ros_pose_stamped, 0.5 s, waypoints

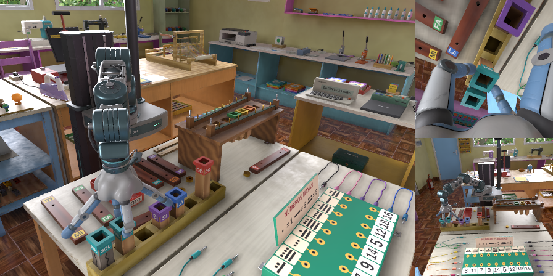R 616 -378 134, 0 0 -100, 95 -32 0, 49, tips 0 -34 157, 124 0 138, 0 34 158, -124 0 138. Base. Camera 1121 -672 642, -58 69 -44, 75 66 5
pose: {position: {x: 0.6164, y: -0.3784, z: 0.1336}, orientation: {x: 0.814, y: 0.581, z: 0.001, w: 0.001}}
gripper: {position: 0.0491}
thumb: {thumb_x: 0.0000, thumb_y: -0.0336, thumb_z: 0.1574}
index: {index_x: 0.1238, index_y: 0.0000, index_z: 0.1380}
middle: {middle_x: 0.0000, middle_y: 0.0344, middle_z: 0.1575}
ring: {ring_x: -0.1244, ring_y: 0.0000, ring_z: 0.1378}
base: {forward: 0.0000, left: 0.0000, turn_left: 0.000}

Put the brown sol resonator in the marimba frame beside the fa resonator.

pose: {position: {x: 0.6164, y: -0.3783, z: 0.1336}, orientation: {x: 0.817, y: 0.577, z: 0.001, w: 0.001}}
gripper: {position: 0.0290}
thumb: {thumb_x: 0.0000, thumb_y: -0.0226, thumb_z: 0.1536}
index: {index_x: 0.1167, index_y: 0.0000, index_z: 0.1442}
middle: {middle_x: 0.0000, middle_y: 0.0177, middle_z: 0.1518}
ring: {ring_x: -0.1173, ring_y: 0.0000, ring_z: 0.1439}
base: {forward: 0.0000, left: 0.0000, turn_left: -0.001}
